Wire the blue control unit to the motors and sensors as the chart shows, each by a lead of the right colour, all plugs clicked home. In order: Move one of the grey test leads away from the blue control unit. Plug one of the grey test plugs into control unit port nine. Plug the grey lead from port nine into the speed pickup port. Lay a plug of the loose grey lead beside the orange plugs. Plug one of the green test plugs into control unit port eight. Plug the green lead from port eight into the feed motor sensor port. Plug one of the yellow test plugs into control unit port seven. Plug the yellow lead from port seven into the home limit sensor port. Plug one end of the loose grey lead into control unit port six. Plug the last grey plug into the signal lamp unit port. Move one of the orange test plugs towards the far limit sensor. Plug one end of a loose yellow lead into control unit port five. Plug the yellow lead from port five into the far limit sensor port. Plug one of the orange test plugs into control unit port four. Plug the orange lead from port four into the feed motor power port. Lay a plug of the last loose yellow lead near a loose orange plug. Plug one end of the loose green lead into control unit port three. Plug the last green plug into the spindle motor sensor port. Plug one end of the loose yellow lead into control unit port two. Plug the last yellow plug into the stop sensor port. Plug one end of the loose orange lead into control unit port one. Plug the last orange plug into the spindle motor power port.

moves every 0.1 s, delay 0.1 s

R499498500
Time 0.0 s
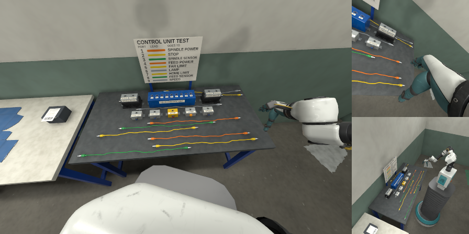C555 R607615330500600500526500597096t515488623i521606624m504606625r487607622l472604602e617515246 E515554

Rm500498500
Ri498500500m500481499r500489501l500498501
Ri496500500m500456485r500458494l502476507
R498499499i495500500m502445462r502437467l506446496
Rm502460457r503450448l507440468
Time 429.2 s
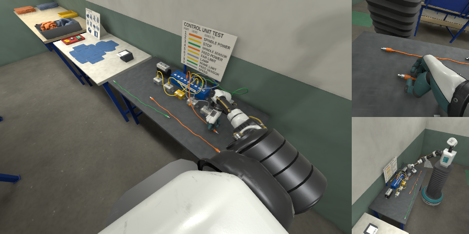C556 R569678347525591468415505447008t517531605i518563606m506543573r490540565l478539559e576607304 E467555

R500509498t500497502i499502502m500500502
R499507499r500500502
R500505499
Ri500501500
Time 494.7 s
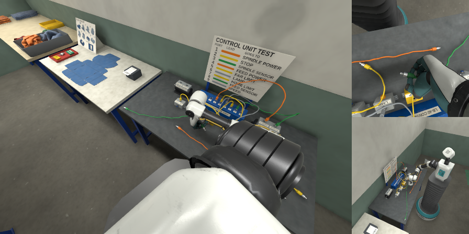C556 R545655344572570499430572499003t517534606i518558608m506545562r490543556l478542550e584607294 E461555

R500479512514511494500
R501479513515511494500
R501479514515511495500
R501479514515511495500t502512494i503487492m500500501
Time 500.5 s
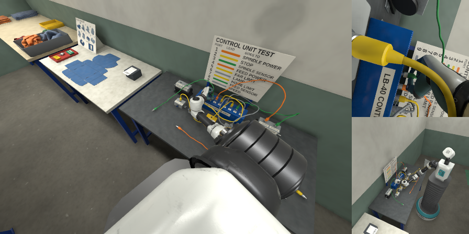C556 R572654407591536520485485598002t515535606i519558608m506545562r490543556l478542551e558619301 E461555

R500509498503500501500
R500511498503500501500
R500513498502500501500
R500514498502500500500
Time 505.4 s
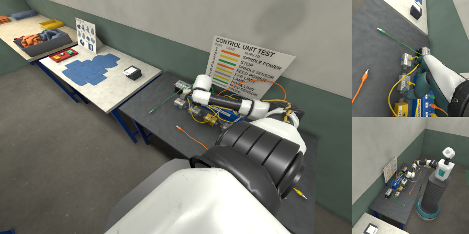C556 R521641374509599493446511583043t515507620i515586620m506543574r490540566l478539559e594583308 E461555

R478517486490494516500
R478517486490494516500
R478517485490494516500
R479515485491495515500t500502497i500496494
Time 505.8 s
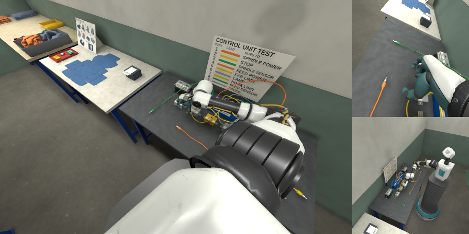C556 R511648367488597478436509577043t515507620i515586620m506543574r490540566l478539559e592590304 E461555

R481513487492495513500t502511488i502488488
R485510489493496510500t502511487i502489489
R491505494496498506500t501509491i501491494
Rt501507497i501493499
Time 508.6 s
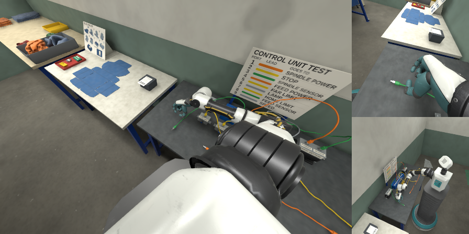C556 R505653362475591469431506572014t517527606i517567608m506543574r490540566l478539560e589596302 E461555

hold
hold
R498512501
R498526501
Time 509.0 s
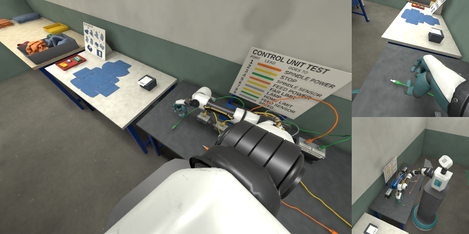C556 R505653363475592469431506572014t517527606i517567608m506543574r490540566l478539560e589597302 E461555

R498537501
R499540501
R499535500500500500500
R499525500
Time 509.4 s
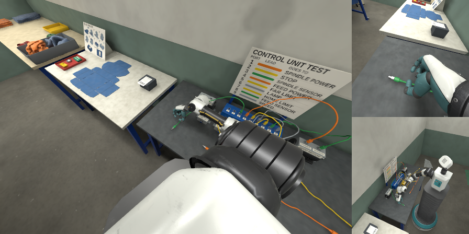C556 R505671363474591468431506572014t517527606i517567608m506543574r490540566l478539560e577611295 E461555

R499512500
R499503500
R499499499
hold
hold
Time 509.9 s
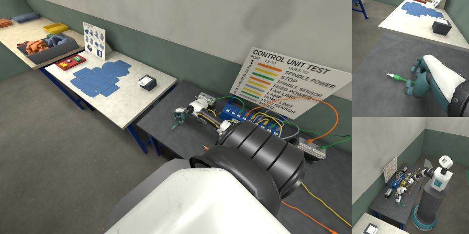C556 R505674363474591468431506572014t517527606i517567608m506543574r490540566l478539560e575613295 E461555

hold
R495500493500498500500t500502500i500498500r500500499
R491502487500497501500t501506498i501494498m500500498r500500498l501500498
R488504482500496501500t500503499i500497499m500501500r500500499l501500500
R488505481500496500500t501506498i501494498m500500498r500500498l500500498
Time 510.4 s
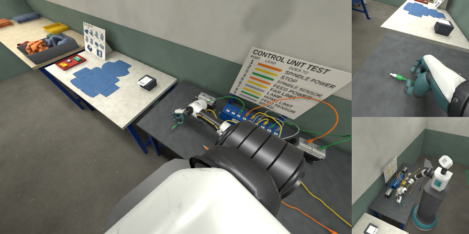C556 R503675361475591468429505571010t517529606i518565607m506543574r490540566l479539559e574614293 E461555

R490507485500497500500t500498501i500502501m500500501r500500501l500500501
R494509490
R497510496500499500500
R499510498
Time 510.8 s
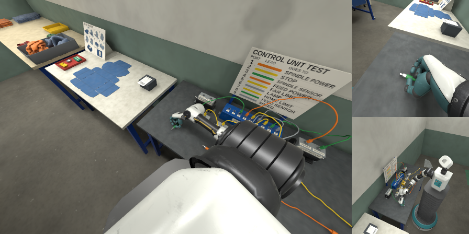C556 R499679355476591467426505568010t518529606i518564607m506543574r490540566l479539560e571618289 E461555

R499508500
R499506500
hold
Ri499501501
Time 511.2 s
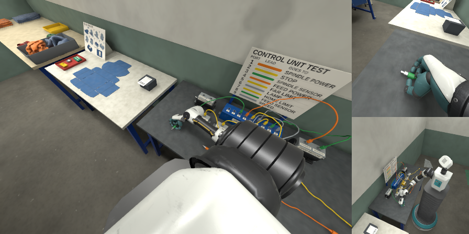C556 R499682355476591467426505567010t517529606i518564607m506543574r490540566l479539560e569619288 E461555

Rt500504500i500496501
hold
Rt500504500
Rt500503500i500495500
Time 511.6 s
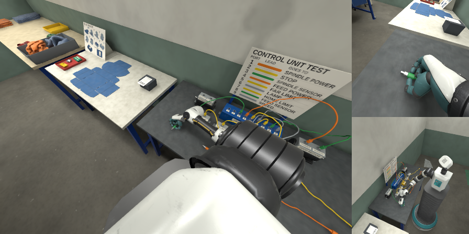C556 R499682355476591467426505567006t518531606i518562607m506543574r490540566l479539560e569619288 E461555

Rt500502499i500496499
R500501499t501511494i502488494m500500498r500500498l500500498
Rt503520488i504482488m500500497r500500497
Rt503522486i504481486m500500497r500500497l501500497
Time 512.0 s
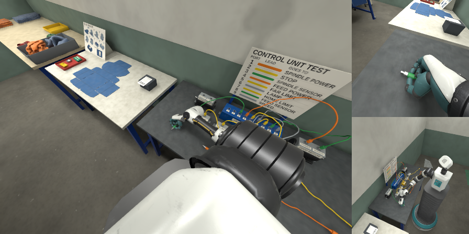C556 R499682355476591467426505567003t517533606i518559607m506543573r490540566l479539559e569619288 E461555

Rt503523487i504479487m500500497r500500497
Ri504479487m500500497r500500497l501501498
Rm500500497r500500497l500500498
Rt504522486i504479486m500500497r500500497l500500498
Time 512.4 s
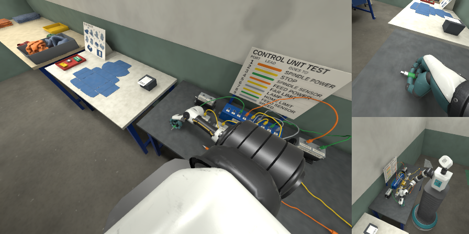C556 R499682355476591467426505567001t517535605i519558607m506543569r490540561l479540556e569619288 E461555

hold
Rm500500497r500501497l500501498
hold
R499498499
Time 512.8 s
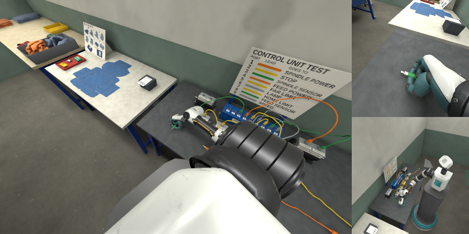C556 R499682355476591467426505567001t517535605i519559607m506544566r490540559l479540554e569619288 E461555

R499497499m500501498r499501499l500501498
R499494500t503520487i504480487
R499492500t502516491i503483491m500501498r500501498l500501498
R499491499t502512494i502487494m500501498r500501498l500501498
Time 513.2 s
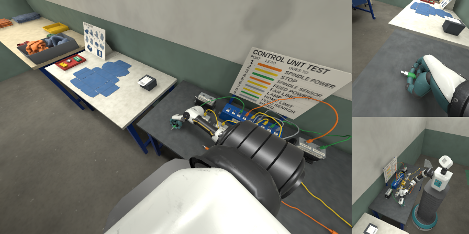C556 R499682355476591467426505567002t517535605i519559607m506544563r490541557l478541551e570619288 E461555

R499491499t502509496i502490495l500501499
R500491500t502509495i502489494r500502499
R499492500m500500501r500501500
R499495499
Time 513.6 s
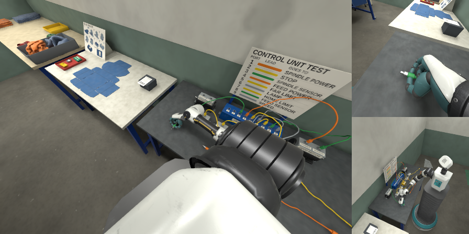C556 R499678355476591467426505567003t518534606i518559608m506545561r490543555l478543550e572618289 E461555

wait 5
R499499500
hold
R499499500
hold
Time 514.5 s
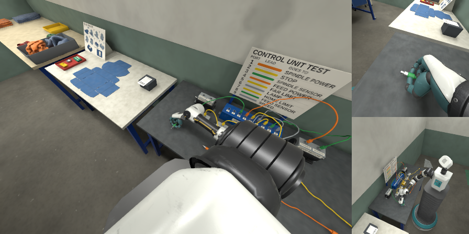C556 R499678355476591467426505567003t518534606i518559608m506545562r490543555l478543550e572618289 E461555

hold
R502494503
R505488506
R508483509
R510481512501501499500
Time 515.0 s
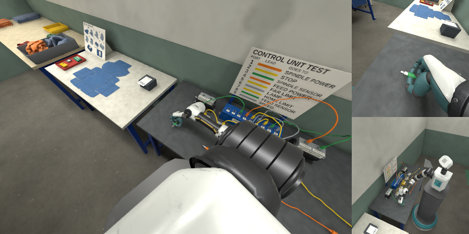C556 R501674357476591467426505567003t518534606i518559608m506545562r490543555l478543550e575615292 E461555

R512481514503501496500
R514482515504502493500
R515484515506504490500
R516485516508505486500
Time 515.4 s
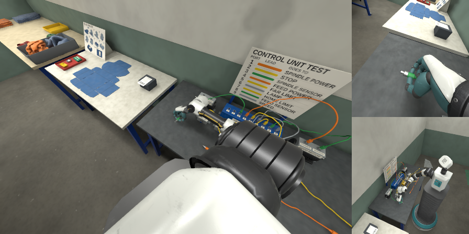C556 R508667364483595473429508570003t518534606i518559608m506545562r490543555l478543550e580609296 E461555

R516487516509505485500t501511495i502488493l501499501
R517487517509505485500t501510496i502489494
R517488517509505485500
R517487518509505484500
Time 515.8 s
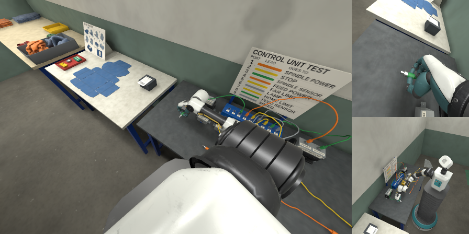C556 R515663370500599484436513576003t517534606i518559608m506545562r490543555l478542551e580609297 E461555

R517487517509506484500
R516488517510506484500t502511495i503488493
R516489517510505485500t502514493i503486491
R516489517509505485500t503516491i503484489
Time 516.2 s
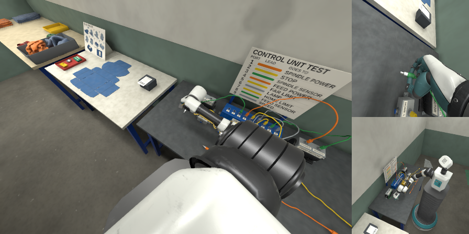C556 R524658379524597498447515583003t517534606i522558607m506545562r490543555l478542551e574613297 E461555

R517489517509505484500i500485490
R517489517509505484500t503511495i501489494l500501500
R517489517509505484500t503514493i503487493
R517488517509505484500t503513493
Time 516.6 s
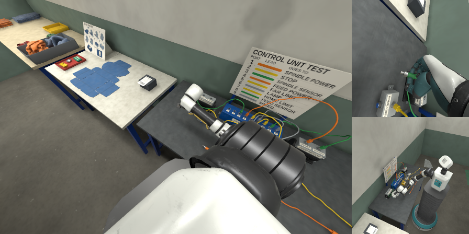C556 R533653387546589507457516589003t517534606i518558607m506545562r490543555l478542551e566617298 E461555

R517489517509505485500t503514493
R517489517510505485500t503517491i503485491l500499500
R517489518510505484500t503519489i504483489
R517489518509505484500t503521487i504481487
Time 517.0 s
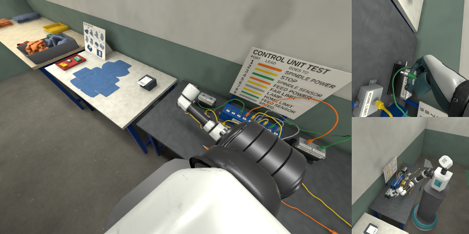C556 R541648395565575513467512594003t517534606i519558607m506545562r490543555l478542551e559620299 E461555

R517489518509505484500t504523485i505479485
R518489518510505485500t504523486
R518490518510505485500
R518490518510505484500
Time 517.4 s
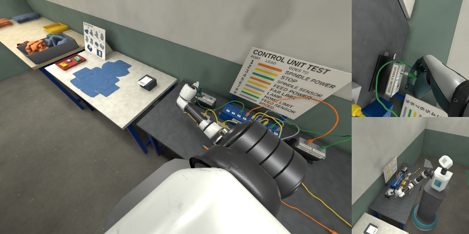C556 R550644403581557516477506597002t517534606i518558607m506545562r490543555l478542551e553620302 E461555

R517490517509505485500
R516492516509505486500
R513498512507504489500
R509505507505502493500
